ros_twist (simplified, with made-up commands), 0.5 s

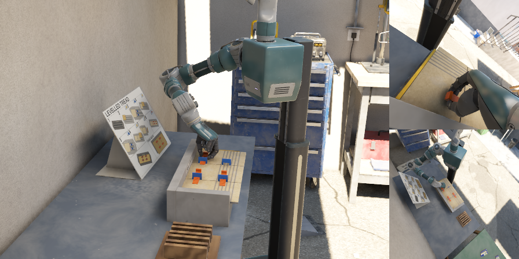R 287 8 94, 7 -2 -100, -81 58 -7, 14, tips 14 29 124, 23 57 126, 6 59 125, -10 43 56, -22 42 51. Base. Camera 949 1682 809, -33 -89 -32, -94 34 1

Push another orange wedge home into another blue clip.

twist: {linear: {x: 0.015, y: 0.024, z: -0.001}, angular: {x: 0.00, y: 0.01, z: 0.07}}
gripper: {position: 0.000}
thumb: {thumb_x: 0.000, thumb_y: 0.000, thumb_z: 0.000}
index: {index_x: 0.001, index_y: 0.003, index_z: 0.000}
middle: {middle_x: 0.000, middle_y: 0.000, middle_z: 0.000}
ring: {ring_x: 0.000, ring_y: 0.000, ring_z: 0.000}
little: {little_x: 0.000, little_y: 0.000, little_z: 0.000}
cmd_vel: {linear: {x: 0.000, y: 0.000}, angular: {z: 0.000}}
